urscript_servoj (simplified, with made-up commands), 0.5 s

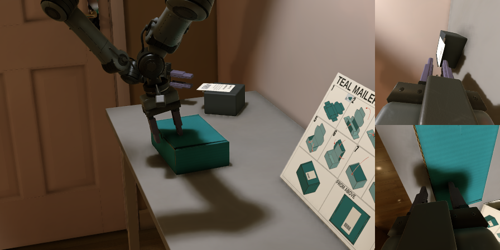R joints 65 16 -117 98 -57 -39 78, 336 -53 81, 18 0 -98, 98 1 18, 55. L joints 14 37 -47 40 12 57 -44, 527 369 90, 80 -60 -8, -7 5 -100, 24. Torso joints 669. Base. Camera -63 -1580 706, 27 90 -36, 95 -30 -4
right: servoj([1.1260, 0.2713, -2.0342, 1.7110, -0.9978, -0.6766, 1.3659])
right: rq_move(107)
left: servoj([0.2510, 0.6406, -0.8191, 0.7031, 0.2031, 0.9918, -0.7633])
left: rq_move(190)
set_torso([0.669])
set_base([0.000, 0.000, 0.0000])

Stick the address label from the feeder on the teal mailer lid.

right: servoj([1.1351, 0.2774, -2.0224, 1.7230, -1.0188, -0.6522, 1.3711])
left: servoj([0.2494, 0.6453, -0.8253, 0.7104, 0.2151, 0.9864, -0.7526])
set_torso([0.657])
set_base([0.000, 0.000, -0.0002])
